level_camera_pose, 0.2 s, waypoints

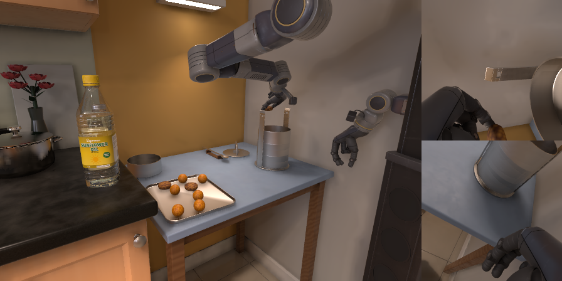R 478 295 798, 8 99 -15, -41 17 89, 25, tips 15 26 124, 23 67 125, 6 67 125, -10 40 66, -21 39 59. L 259 135 1071, -42 68 60, -79 5 -61, 25, tips 14 -18 124, 15 -72 126, 6 -44 67, -10 -41 60, -21 -40 54. Base. Camera 403, 0 26 97, 100 0 0
R619574450508599485459517589025t500500500i500500500m500500500r500500500l500500500 L565534518458568560421505439025t500500500i500500500m500500500r500500500l500500500 B500500500

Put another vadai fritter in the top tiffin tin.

R620574450508599485459517589025i500501501r500500499 L567546521460568561420506441010t501493499i501506499m500500499r500500499l500500499
